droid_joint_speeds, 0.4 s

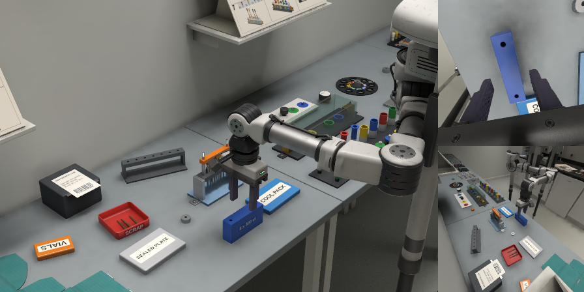R joints -118 90 87 111 -90 -92 -83, 457 412 94, 0 0 -100, 100 0 0, 52. Torso joints 672. Base. Camera -413 1424 1038, 59 -63 -51, -73 -68 0

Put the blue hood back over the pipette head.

[0.00, -0.02, 0.03, 0.00, 0.03, 0.02, 0.00, 0.53, 0.002, 0.000, 0.000, 0.000]
